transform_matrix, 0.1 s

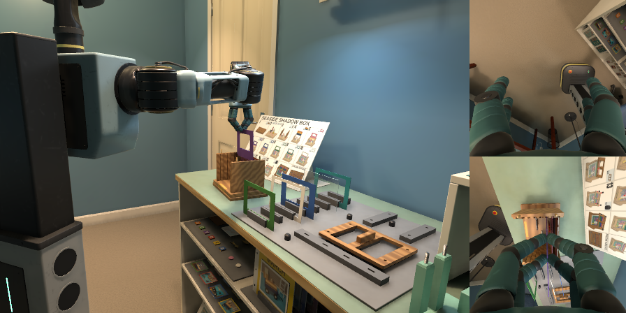R 582 -262 1059, -3 -5 -100, 66 -75 2, 0, tips 19 -8 130, 19 5 131, -19 6 131, -19 -7 130. L 385 422 1132, 0 0 -100, 0 -100 0, 112, tips 19 66 131, 19 -66 131, -19 -66 131, -19 66 131. Base. Camera -534 -638 1203, 92 33 -21, 34 -94 2
right matrix: 0.753 0.657 -0.030 0.582 0.656 -0.753 -0.047 -0.262 -0.053 0.015 -0.998 1.059; gripper: 0.000; thumb: 0.019 -0.008 0.130; index: 0.019 0.005 0.131; middle: -0.019 0.006 0.131; ring: -0.019 -0.007 0.130
left matrix: 1.000 0.000 -0.002 0.385 0.000 -1.000 -0.002 0.422 -0.002 0.002 -1.000 1.132; gripper: 0.112; thumb: 0.019 0.066 0.131; index: 0.019 -0.066 0.131; middle: -0.019 -0.066 0.131; ring: -0.019 0.066 0.131
base: 0.000 0.000 0.000

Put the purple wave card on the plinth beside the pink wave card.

right matrix: 0.754 0.657 -0.006 0.579 0.657 -0.754 -0.027 -0.265 -0.023 0.016 -1.000 1.054; thumb: 0.019 0.000 0.127; index: 0.019 -0.007 0.125; middle: -0.019 -0.004 0.126; ring: -0.019 0.004 0.125
left matrix: 1.000 0.000 -0.002 0.385 0.000 -1.000 -0.001 0.422 -0.002 0.001 -1.000 1.132
